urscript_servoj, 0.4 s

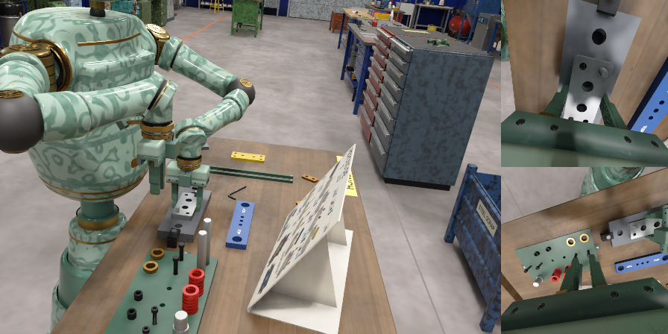R joints 94 55 -91 134 123 -108 103, 333 -203 205, 1 0 -100, -19 98 0, 19. L joints 72 16 -103 113 93 -97 55, 298 13 39, 0 -1 -100, 97 24 -1, 56. Torso joints 420. Base. Camera 786 -957 663, -28 87 -42, 94 34 9
servoj([1.6322, 0.9552, -1.5954, 2.3357, 2.1453, -1.8865, 1.7940]) # right
rq_move(212) # right
servoj([1.2628, 0.2725, -1.7976, 1.9650, 1.6224, -1.6909, 0.9542]) # left
rq_move(126) # left
set_torso([0.420])
set_base([0.000, 0.000, 0.0000])

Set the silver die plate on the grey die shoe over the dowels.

servoj([1.2594, 0.2726, -1.7987, 1.9633, 1.6195, -1.6904, 0.9528]) # left
rq_move(103) # left
